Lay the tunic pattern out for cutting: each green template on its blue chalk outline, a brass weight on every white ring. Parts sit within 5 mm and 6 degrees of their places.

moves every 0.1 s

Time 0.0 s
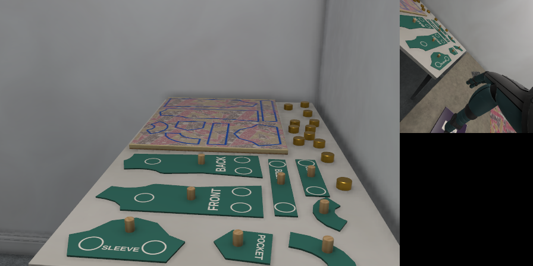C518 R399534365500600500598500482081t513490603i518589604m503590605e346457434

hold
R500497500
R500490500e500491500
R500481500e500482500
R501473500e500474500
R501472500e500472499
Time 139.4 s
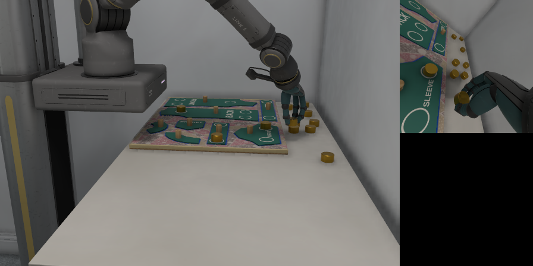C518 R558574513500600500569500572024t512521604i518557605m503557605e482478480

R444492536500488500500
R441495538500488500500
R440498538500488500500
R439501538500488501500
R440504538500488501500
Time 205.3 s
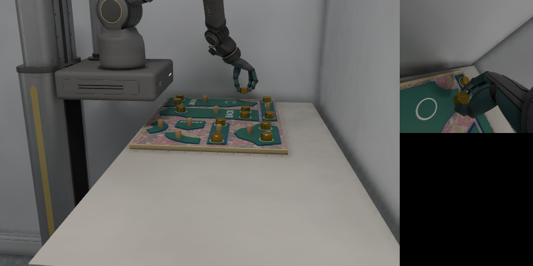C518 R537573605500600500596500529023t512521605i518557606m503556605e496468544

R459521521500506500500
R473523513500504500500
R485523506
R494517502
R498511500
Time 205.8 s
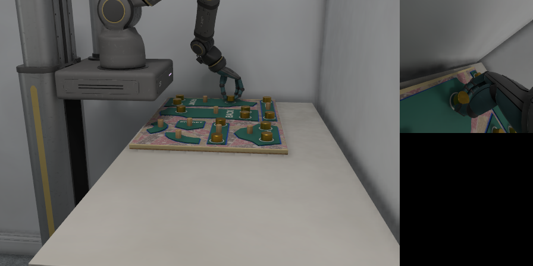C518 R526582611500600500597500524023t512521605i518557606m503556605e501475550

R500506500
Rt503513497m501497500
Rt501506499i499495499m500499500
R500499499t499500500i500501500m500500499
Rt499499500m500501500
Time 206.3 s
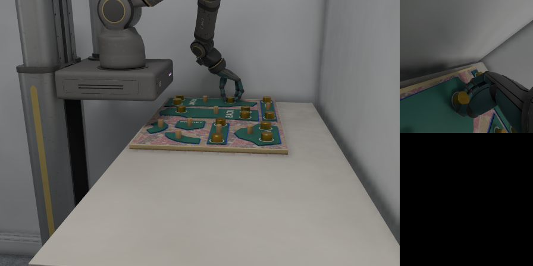C518 R526583611500600500597500524026t512519605i518558606m503557605e501477551

Rt500499500i500502500m500502500
Rt500498500i500502500m500502500
Rt500497500i500503500m500504500
Rt500494499i500507499m500507500
hold
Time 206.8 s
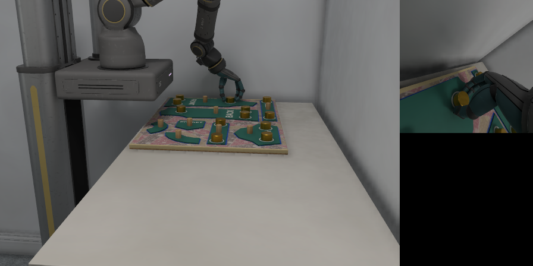C518 R526583611500600500597500524036t512515604i518563606m503563605e501476551

Rt500497500i499504499
R500498500
R500496499
R500492499
R500481499i500499500e492486494
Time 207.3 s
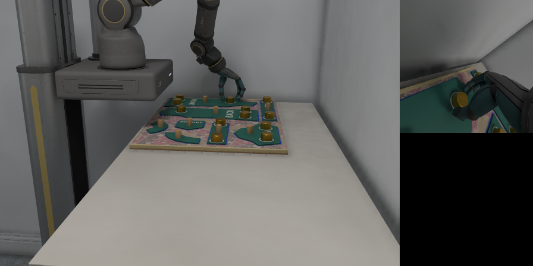C518 R526582611500600500597500524040t512513605i518566605m503565605e501476551

R500467498t501497500i500503500m500503500e484475491
R501450493t501492500i500508500m500509500e471459487
R501438485t500486500i500514500m500514500e455447483
R501434474t500483500i500517500m500517500e440441481
R500438464i500512500e429443484
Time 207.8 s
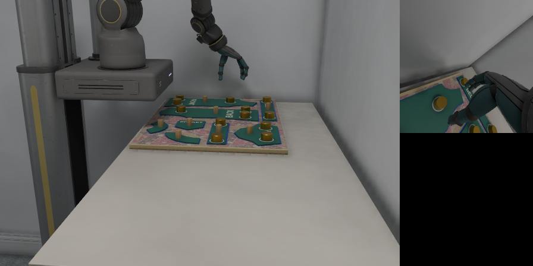C518 R526561606500600500597500524072t512497605i518582605m503581605e489460545

R500452460
R500468462
R500483471t500499500
R501493481
hold
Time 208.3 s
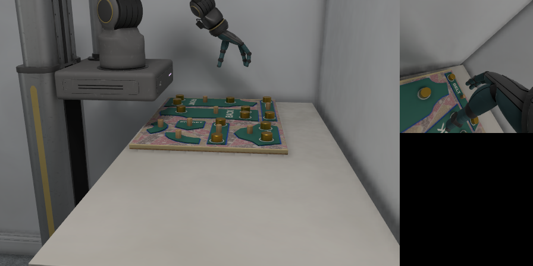C518 R526550594500600500597500524080t513493604i518585605m503585605e467446544

R501499495
hold
hold
hold
hold
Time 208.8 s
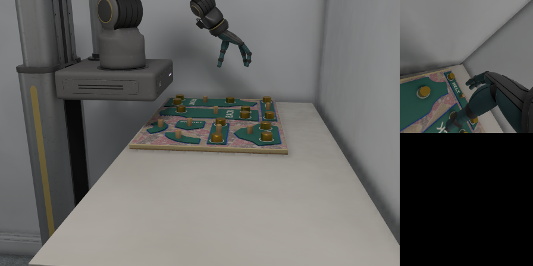C518 R526550593500600500597500524080t513493604i518585605m503585605e466446544

hold
hold
hold
hold
hold
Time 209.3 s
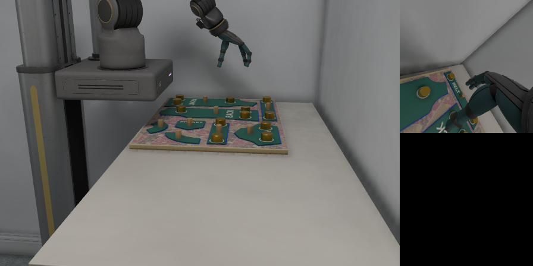C518 R526550593500600500597500524080t513493604i518585605m503585605e466446544

done
